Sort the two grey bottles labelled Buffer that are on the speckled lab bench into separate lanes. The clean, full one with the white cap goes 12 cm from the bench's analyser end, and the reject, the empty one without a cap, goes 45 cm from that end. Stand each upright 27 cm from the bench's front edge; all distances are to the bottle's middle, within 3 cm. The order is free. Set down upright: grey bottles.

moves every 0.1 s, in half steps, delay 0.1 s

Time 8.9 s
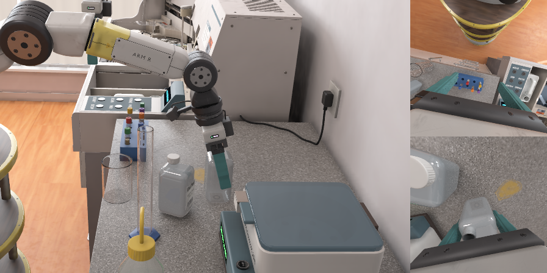C526 R519659518526597503490500599085e415575511 L434610588500600500494500600110e349530610

hold
hold
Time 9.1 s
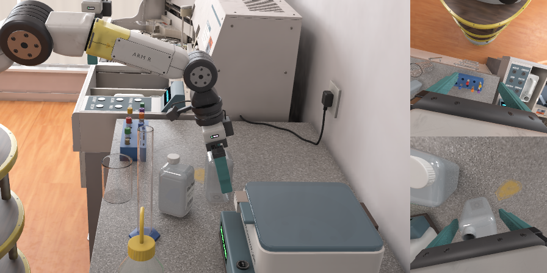C526 R519659518526597502490500599110e415575511 L434610588500600500494500600110e349530610

hold
R492486501
R485462501
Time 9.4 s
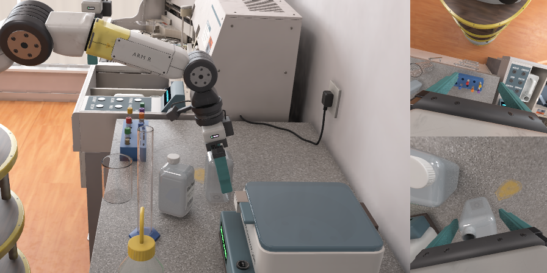C526 R519658518526597502490500599110e415574511 L434610588500600500494500600110e349530610

R476436498
R469418496
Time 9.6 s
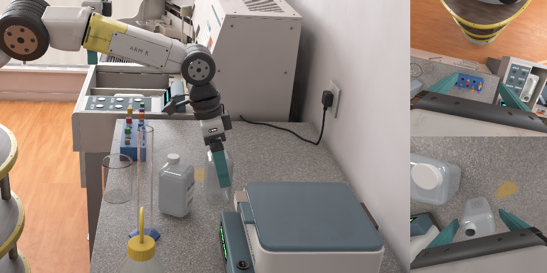C526 R518653518526597502490500599110e414572511 L434610588500600500494500600110e349530610

R466406493
R466402489
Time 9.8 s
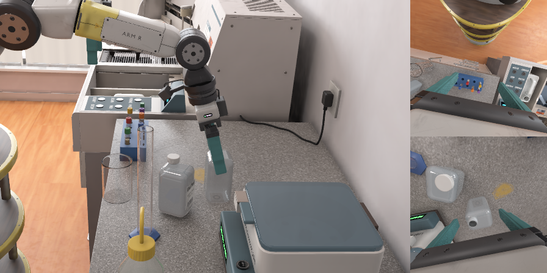C526 R513641517526596502490500599110e408564510 L434610588500600500494500600110e349530610

R468402482
R470404475499502498500
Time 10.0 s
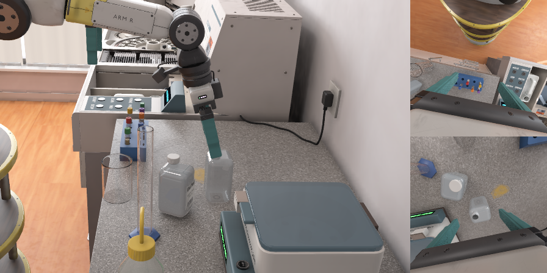C526 R510630515526596502490500599110e404560510 L434610588500600500494500600110e349530610

R473408465500508494500
R478410455500516487500
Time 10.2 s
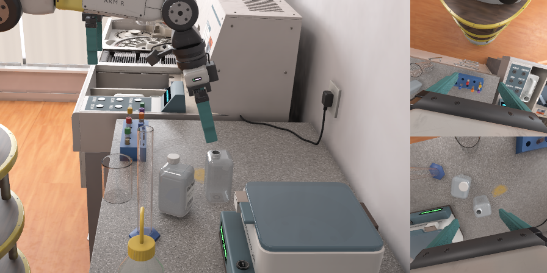C526 R508623513528596502491501600110e402558509 L434610588500600500494500600110e349530610

R481414445498520484500
R484418438498520482500
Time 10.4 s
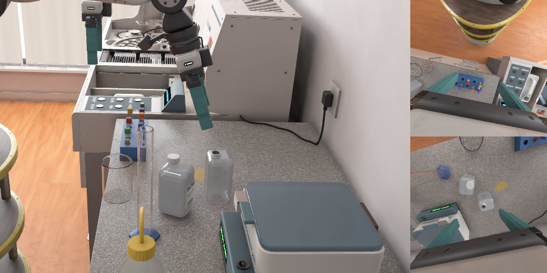C526 R506611506534594499500501600110e394551507 L434610588500600500494500600110e349530610

R487426428498520482500
R491432420498520482500
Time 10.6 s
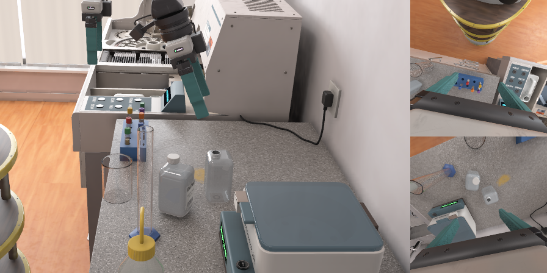C526 R505603498541591495508502600110e389547505 L434610588500600500494500600110e349530610

R492438416498520482500
R494444411497520480500
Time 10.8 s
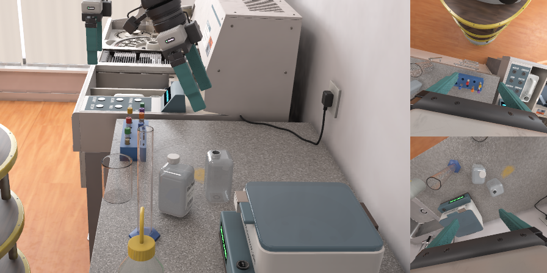C526 R504596489546588492515501599110e385545504 L434610588500600500494500600110e349530610

R495452413498520482500
R496460423498518484500
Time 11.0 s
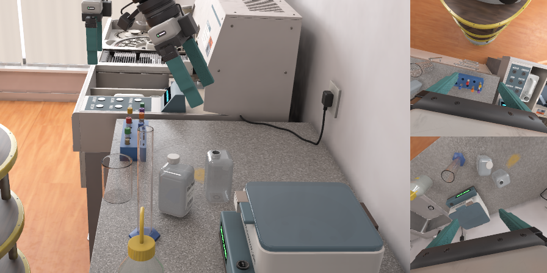C526 R504591479552585487523501597110e382543502 L434610588500600500494500600110e349530610

R497472444498512488500
R498488475
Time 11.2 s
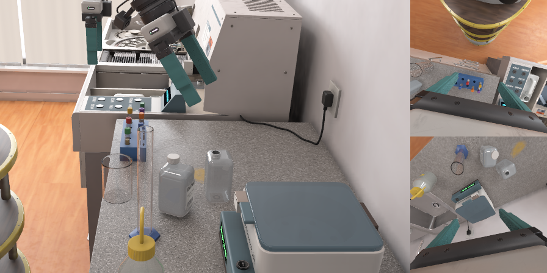C526 R504588472555582484528500596110e380543501 L434610588500600500494500600110e349530610

R499496496
hold
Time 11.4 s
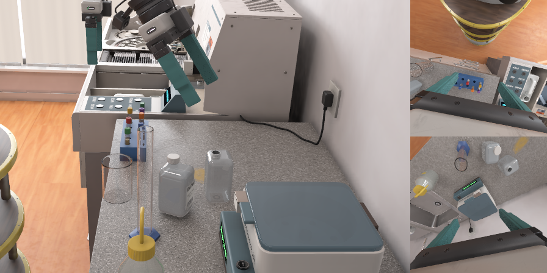C526 R504588471555582484528500596110e380543500 L434610588500600500494500600110e349530610

hold
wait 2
R497500503
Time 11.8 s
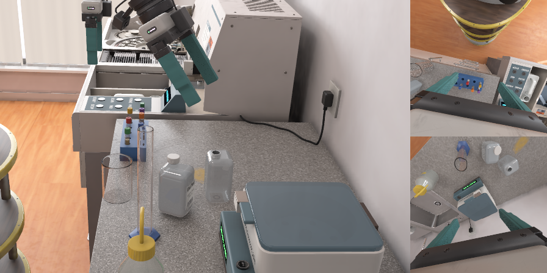C526 R504588471555582484528500596110e380543500 L434610588500600500494500600110e349530610

hold
hold
